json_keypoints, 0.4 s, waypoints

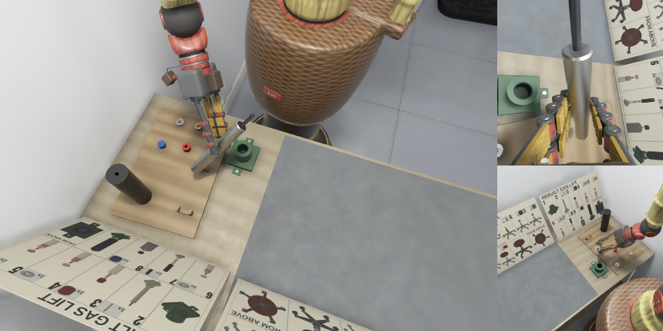R 442 -1 151, 39 53 -75, 82 17 54, 27. Camera 653 258 752, -32 -25 -92, -59 81 -1
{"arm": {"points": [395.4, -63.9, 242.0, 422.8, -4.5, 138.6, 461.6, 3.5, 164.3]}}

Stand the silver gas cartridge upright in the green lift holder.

{"arm": {"points": [361.6, -66.2, 249.2, 405.4, 8.7, 165.7, 423.5, 3.1, 172.7]}}
